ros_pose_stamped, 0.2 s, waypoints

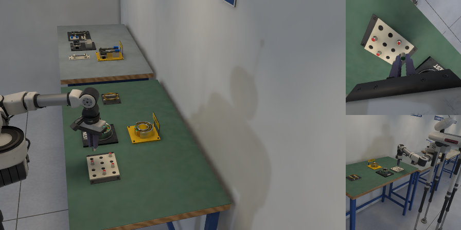R 517 271 94, 0 0 -100, -77 64 0, 12. Base. Camera 445 -876 955, 29 80 -53, 95 -30 6
pose: {position: {x: 0.5169, y: 0.2712, z: 0.0943}, orientation: {x: 0.424, y: -0.906, z: 0.002, w: 0.001}}
gripper: {position: 0.0125}
base: {forward: 0.0000, left: 0.0000, turn_left: 0.000}

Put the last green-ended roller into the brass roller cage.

pose: {position: {x: 0.5230, y: 0.3304, z: 0.0937}, orientation: {x: 0.424, y: -0.906, z: -0.001, w: -0.001}}
gripper: {position: 0.0086}
base: {forward: -0.0002, left: 0.0001, turn_left: 0.000}
